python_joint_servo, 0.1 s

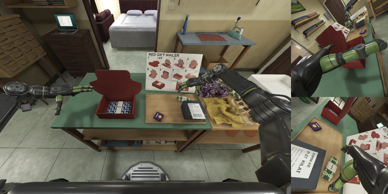R joints 72 45 -73 53 113 -72 -74, 577 -307 897, 1 0 -100, 28 96 1, 96, tips 15 -23 117, 21 116 118, 4 117 119, -13 118 115, -27 111 97. L joints 17 67 -7 86 117 -71 -66, 457 388 960, 17 -28 -95, -48 81 -33, 96, tips 122 -3 33, 27 -144 97, 5 -153 102, -10 -40 66, -21 -39 59. Torso joints 435. Base. Head 0 49. Camera 101 1 1402, 66 0 -75, 0 -100 0
right.servo_j([1.248, 0.783, -1.282, 0.930, 1.980, -1.250, -1.300])
right.gripper.move(0.096)
right.move_thumb(0.015, -0.023, 0.117)
right.move_index(0.021, 0.116, 0.118)
right.move_middle(0.004, 0.117, 0.119)
right.move_ring(-0.013, 0.118, 0.115)
right.move_little(-0.027, 0.111, 0.097)
left.servo_j([0.290, 1.169, -0.129, 1.496, 2.037, -1.239, -1.148])
left.gripper.move(0.096)
left.move_thumb(0.122, -0.003, 0.033)
left.move_index(0.027, -0.144, 0.097)
left.move_middle(0.005, -0.153, 0.102)
left.move_ring(-0.010, -0.040, 0.066)
left.move_little(-0.021, -0.039, 0.059)
torso.move(0.435)
base.move(0.000, 0.000, 0.000)
head.move(0.001, 0.852)

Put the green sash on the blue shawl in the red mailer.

right.servo_j([1.191, 0.746, -1.284, 0.861, 1.991, -1.210, -1.373])
right.move_thumb(0.015, -0.022, 0.118)
right.move_index(0.021, 0.117, 0.117)
right.move_ring(-0.013, 0.117, 0.116)
right.move_little(-0.029, 0.114, 0.095)
left.move_thumb(0.122, 0.000, 0.032)
left.move_index(0.027, -0.144, 0.096)
left.move_middle(0.004, -0.153, 0.102)
left.move_ring(-0.010, -0.039, 0.066)
left.move_little(-0.021, -0.038, 0.059)
